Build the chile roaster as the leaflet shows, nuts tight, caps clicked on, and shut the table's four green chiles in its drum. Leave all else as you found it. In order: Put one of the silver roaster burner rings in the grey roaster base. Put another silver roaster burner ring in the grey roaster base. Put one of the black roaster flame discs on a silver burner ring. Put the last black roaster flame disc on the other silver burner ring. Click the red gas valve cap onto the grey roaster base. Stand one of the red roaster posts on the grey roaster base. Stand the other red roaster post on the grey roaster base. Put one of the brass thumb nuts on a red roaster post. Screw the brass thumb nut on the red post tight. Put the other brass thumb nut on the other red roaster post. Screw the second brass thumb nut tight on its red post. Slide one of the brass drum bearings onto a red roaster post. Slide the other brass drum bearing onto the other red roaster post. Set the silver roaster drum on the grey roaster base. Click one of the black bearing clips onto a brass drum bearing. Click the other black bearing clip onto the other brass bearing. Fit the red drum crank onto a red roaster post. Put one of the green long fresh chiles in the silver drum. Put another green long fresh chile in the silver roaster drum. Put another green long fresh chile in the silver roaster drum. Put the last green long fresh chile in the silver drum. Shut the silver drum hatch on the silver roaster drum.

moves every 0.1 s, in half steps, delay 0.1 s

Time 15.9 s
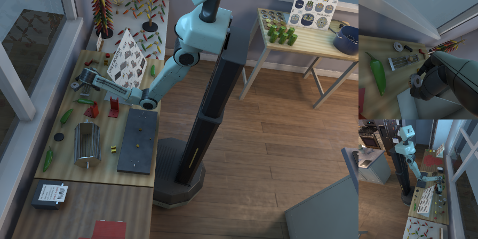C555 R416811511529594517450499586026t519524649i520586650m508553578r486550570e497785472

R565456408501456497500r500501498
R577470400499454498500
R587482397499452498500
R590490399499454498500
R589494400498456497500
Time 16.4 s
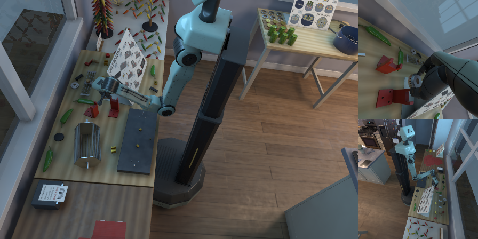C555 R435801485518594529418498557027t520524649i520586650m508554576r486551567e521791467

R582496404498460497500
R576500410498466497500
R569504417498470497500
R563508423496474498500
R560512425496476498500
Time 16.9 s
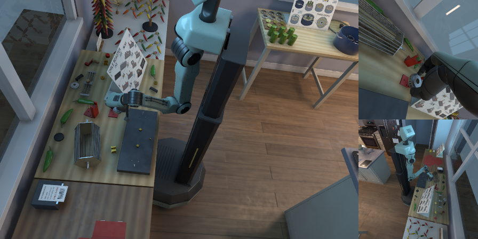C555 R456801460508594534403499526027t520524649i520586650m508554576r486551567e543792474

R557516429498478497500
R556518430498480497500
R556522430498480497500
R553530430498480497500
R554538431498478497500
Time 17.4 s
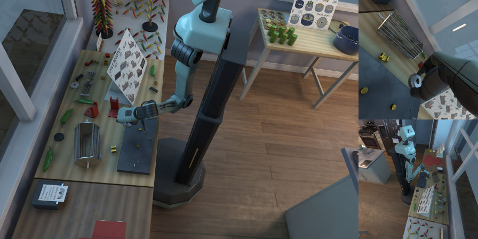C555 R469805443502594535400499507027t520524649i520586650m508554576r486551567e546790484

R552546432498476497500
R547560440499474498500
R535564455499476498500
R520552476497482499500
R508534490496490498500
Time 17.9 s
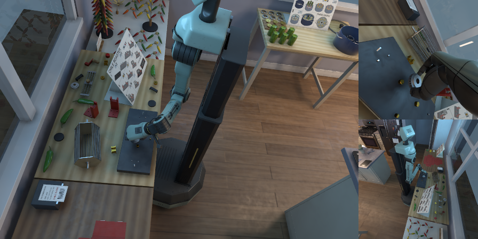C555 R482819426494593535401500483027t520524649i520586650m508554576r486551567e543789492

hold
R500504500499498498500
R500502500
hold
hold
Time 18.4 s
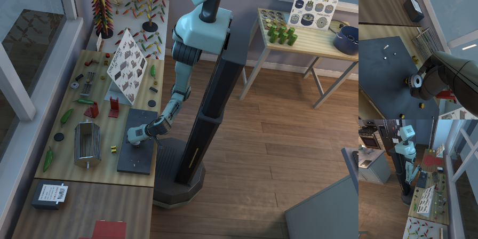C555 R483823425493594534402501480027t520524649i520586650m508554576r486551567e543788495

hold
hold
R506500491
R512500485499500503500
R514500482
R513502483
